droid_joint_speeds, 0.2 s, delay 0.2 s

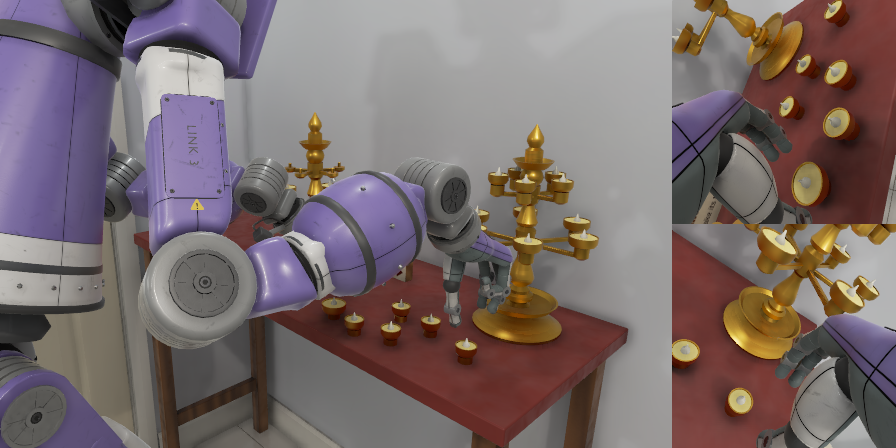R joints -8 18 41 124 34 -66 0, 295 -453 99, 5 -2 -100, 93 -37 6, 52, tips 15 13 124, 24 80 125, 6 80 125, -10 40 66. L joints 49 -2 -80 95 -5 -72 24, 344 -198 57, 27 14 -95, -56 83 -4, 56, tips 15 -12 124, 24 -82 125, 6 -82 125, -10 -40 66. Torso joints 464. Base. Camera -406 -649 431, 82 49 -29, 51 -86 1

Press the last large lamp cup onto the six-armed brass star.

[-0.01, 0.00, 0.00, 0.00, 0.01, 0.00, 0.00, 0.46, 0.000, 0.000, 0.000, 0.000, 0.000, 0.000, 0.000, 0.000, 0.000, 0.000, 0.000, 0.000, 0.07, 0.00, -0.13, -0.12, 0.01, 0.11, 0.16, 0.42, 0.000, 0.000, 0.000, 0.000, 0.000, 0.000, 0.000, 0.000, 0.000, 0.000, 0.000, 0.000, 0.000, 0.000, 0.000, 0.00]
